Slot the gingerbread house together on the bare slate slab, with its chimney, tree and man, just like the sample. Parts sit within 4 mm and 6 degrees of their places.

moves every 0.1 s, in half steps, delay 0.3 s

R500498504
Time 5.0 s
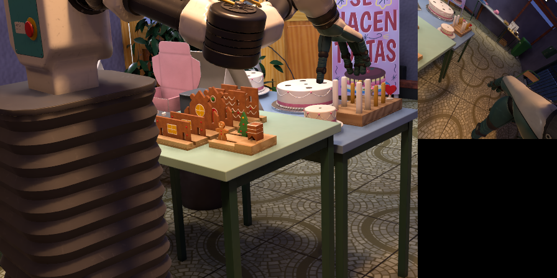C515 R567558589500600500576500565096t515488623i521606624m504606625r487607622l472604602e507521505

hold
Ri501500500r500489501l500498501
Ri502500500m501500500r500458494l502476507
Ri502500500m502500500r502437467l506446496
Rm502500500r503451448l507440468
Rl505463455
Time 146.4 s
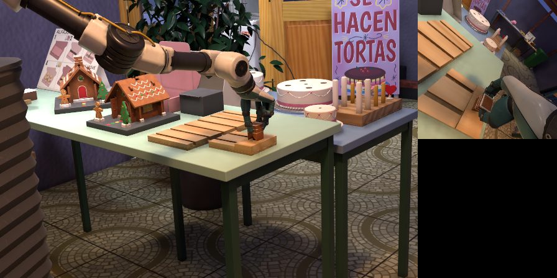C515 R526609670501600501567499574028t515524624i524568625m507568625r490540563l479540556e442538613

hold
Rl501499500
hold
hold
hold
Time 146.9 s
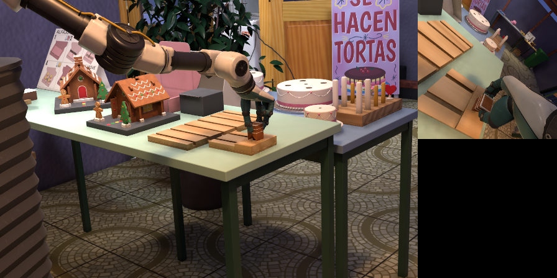C515 R526608670501600501567499574028t515524624i523567626m506568625r491540560l480538554e442538613

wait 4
R496484498
R496472498
R496456500
R496450500
R496462500
R496482498
hold
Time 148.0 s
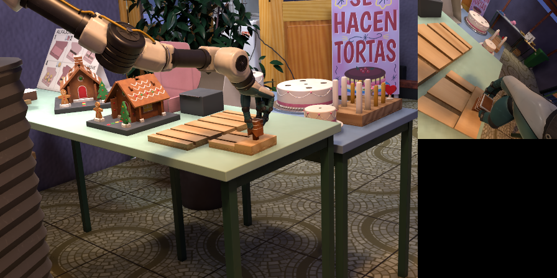C515 R526603670501600501567499574028t515524624i523567626m506568625r491540560l480538554e444536608

hold
hold
R465484531
R437474561
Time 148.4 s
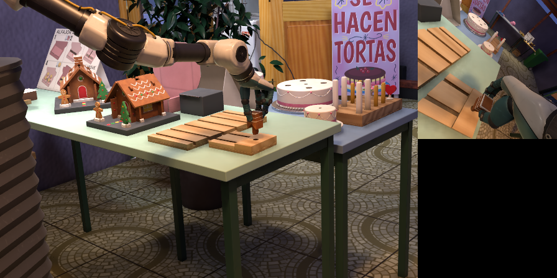C515 R526600670501600501567499574028t515524624i523567626m506567625r491540560l480538554e444535607

R419468579
R421468579502500500500
R421470579
R423472577
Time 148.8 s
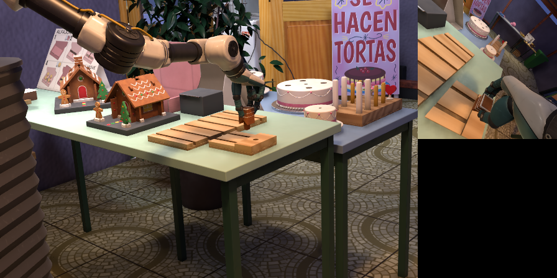C515 R518597678501600501567499574028t515524624i523567626m506567625r491540560l480538554e443536605

R425470577
R423470577
R423470577
R423470579
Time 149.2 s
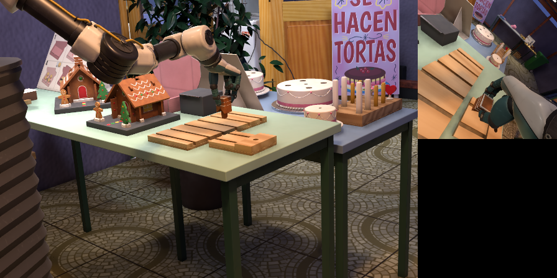C515 R502592694501600502567498574028t515524624i523567626m506567625r491540560l480538554e438543609

R423468577500502500500
R423470577
R423470577
R423470577
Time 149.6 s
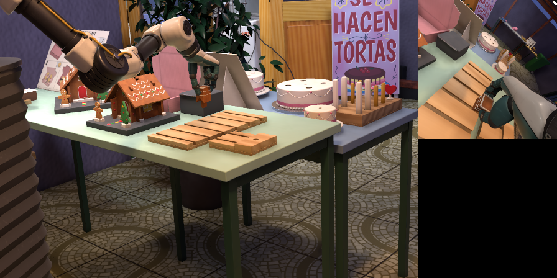C515 R487586710501600502567498574028t515524624i523567626m506567625r491540560l480538554e429551622

R423470575
R423470577
R425470575
R423470575
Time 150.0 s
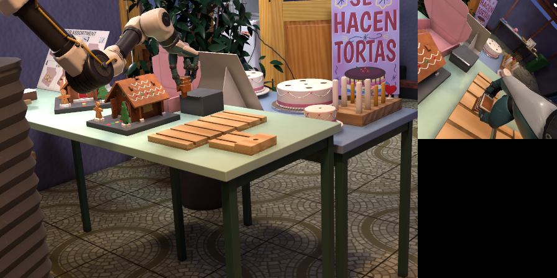C515 R470580728501600502568498574028t515524624i523567626m506567625r491540560l480538554e414556643

R423470575502500500500
R423468577
R425468575
R423468577
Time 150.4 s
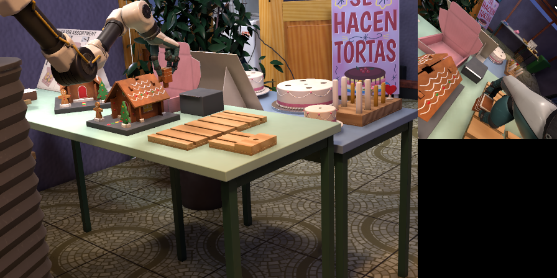C515 R457575742501600502568498574028t515524624i523567626m506567625r491540560l480538554e404554655

R423470575
R425472573
R433482563
R445494551502502500500
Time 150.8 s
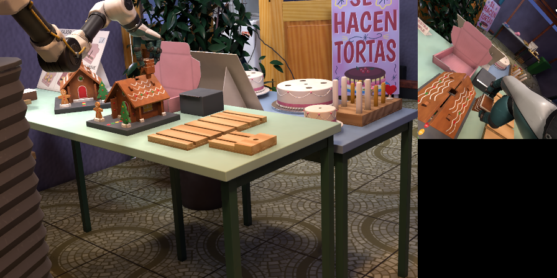C515 R441570758501600502568498574028t515524624i523567626m506567625r491540560l480538554e392547669

R468500529
R486498512
hold
hold
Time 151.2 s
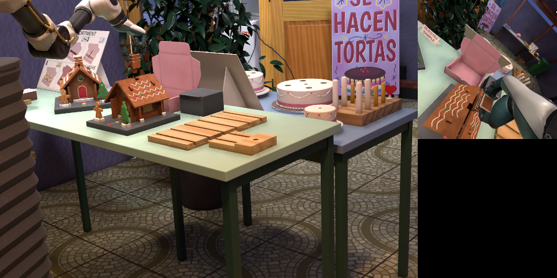C515 R429567770500600502568498573028t515524624i523567626m506567625r491540560l480538554e384539678

hold
hold
R498498498500500498500
R500502498
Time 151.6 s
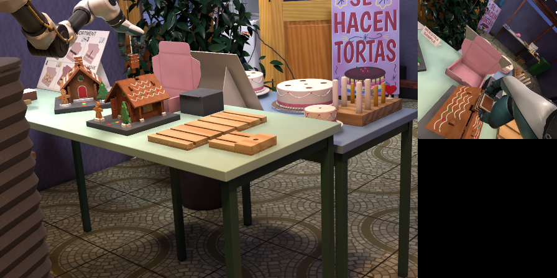C515 R429567771500600503568498573028t515524624i523567626m506567625r491540560l480538554e383538679

R502504498500500498500
R500506498
R498508498
R496510498
R498508498
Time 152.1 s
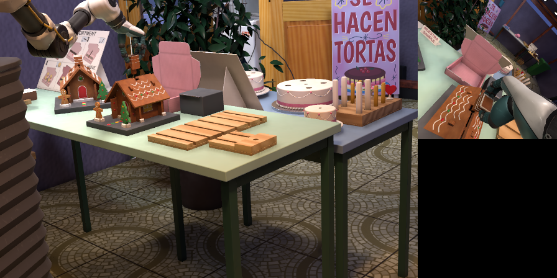C515 R429569771502600503568497573028t515524624i523567626m506567625r491540560l480538554e383538679

R498508498
R498508498
R498508498
R498508498
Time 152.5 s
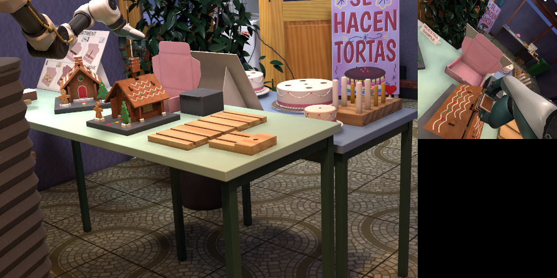C515 R429571771502600503568497573028t515524624i523567626m506567625r491540560l480538554e383539678

R498508498
R496508500
R498508500
R496508498
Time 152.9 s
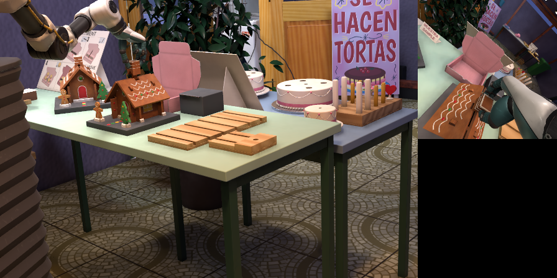C515 R429574771502600503568497573028t515524624i523567626m506567625r491540560l480538554e383539678

R498508498
R498508498
R498508498
R498508498
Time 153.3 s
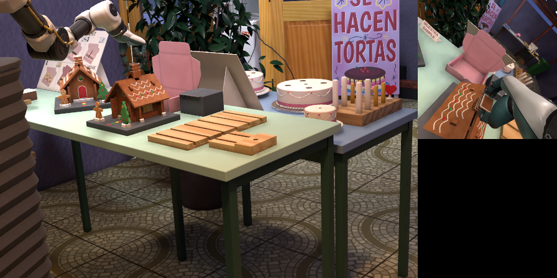C515 R429576771502600503568497573028t515524624i523567626m506567625r491540560l480538554e383540677

R498506498
R496502498
hold
hold
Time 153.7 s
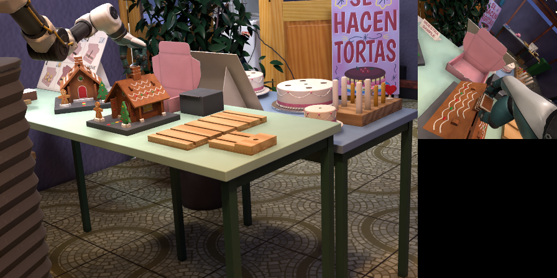C515 R429578771502600503568497573028t515524624i523567626m506567625r491540560l480538554e383540677

hold
Rt501511498i499494499m500495498l499500500
Rt500501500i500499500m500499500l500500501
Rt500498500i500502500m500502500l501500500
Rt500496500i500504500m500504500l501500500
Rt500491500i500512500m500511500r500500502l500500501
Rt500490500i500512500m500511500l500500502
Rt500494500i500507499
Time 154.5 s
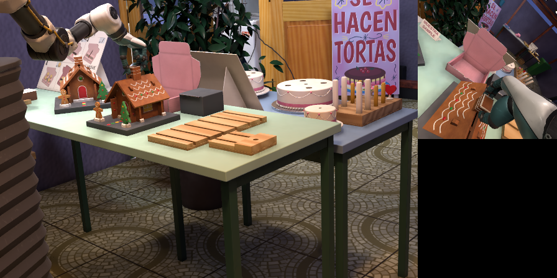C515 R429578771502600503568497573031t515522624i523569626m506569625r491540560l479538555e383540677

R498496498r500500502l500500502
hold
Rr499500502
Rr499500502l500500501
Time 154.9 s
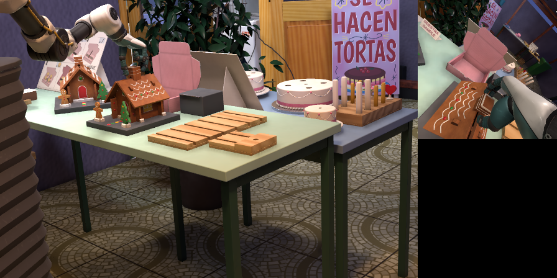C515 R429579771502600503568497573052t515513624i523581626m506580625r491540561l479538556e383540677

Rt500501500r500500502
Rr500500502l500501501
hold
Rl500501501
R498490498t500494500i501506500m500506500
R496466498t500486500i501514500m500514500
R492436494
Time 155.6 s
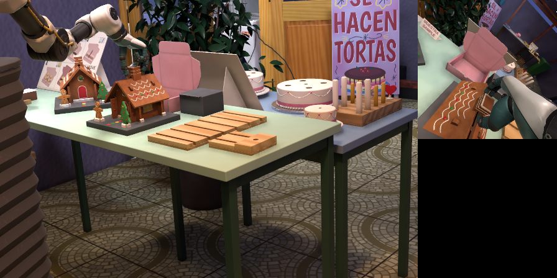C515 R429579771502600503568497573052t515513624i523580625m506581625r490540566l478539559e383540677

R478414484i500507500
R462406469
R451406461498500500500
R453416461
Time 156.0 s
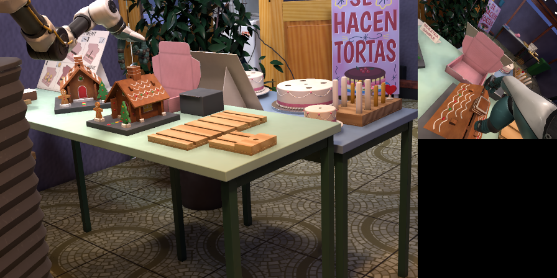C515 R428569770502600503568497573079t515500624i524594625m506594625r490540566l478539559e382540678

R466444473
hold
R496494498
hold
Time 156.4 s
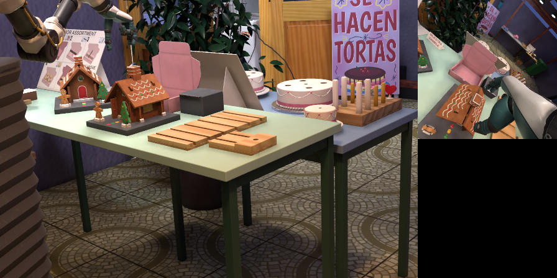C515 R420553763502600503568497573080t515499624i524594625m506595625r490540566l478539559e375540678

R498496498
hold
hold
hold
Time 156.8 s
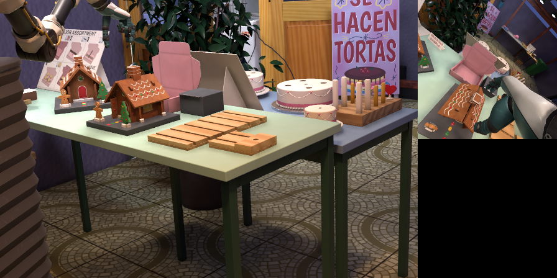C515 R420552763502600502568497573080t515499624i524594625m506595625r490540566l478539559e375540678

hold
R498498498
R498498498
hold
hold
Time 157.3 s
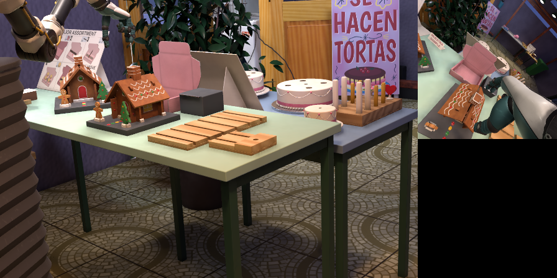C515 R419552763502600502568497573080t515499624i524594625m506595625r490540566l478539559e375540678

hold
hold
hold
hold
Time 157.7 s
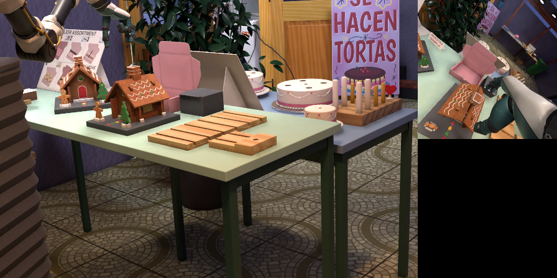C515 R420552763502600502568497573080t515499624i524594625m506595625r490540566l478539559e375540678

done
